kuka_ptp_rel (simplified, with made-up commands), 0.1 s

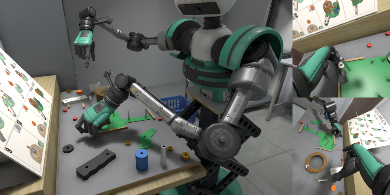R joints 79 58 -43 94 103 -90 -34, 516 -243 211, 0 0 -100, 37 93 0, 72, tips 15 -12 123, 16 106 124, 6 44 75, -10 40 66, -21 39 60. L joints 54 27 -51 108 22 -87 75, 556 35 33, 8 -28 -96, -97 -26 0, 31, tips 15 -15 107, 16 -79 108, 6 -43 74, -10 -40 66, -21 -39 60. Torso joints 211. Base. Camera 587 643 440, -33 -84 -43, -93 36 -1

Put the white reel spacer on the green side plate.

R: PTP_REL {A1 0.02, A2 -0.01, A3 0.00, A4 0.04, A5 -0.01, A6 0.00, A7 0.05}
L: PTP_REL {A1 -0.75, A2 0.55, A3 -0.06, A4 0.19, A5 -0.42, A6 0.90, A7 0.10}
L: GRIP(25.4)
L: SET_thumb({thumb_x 0.5, thumb_y -4.6, thumb_z -0.5})
L: SET_index({index_x 0.6, index_y 4.6, index_z 0.0})
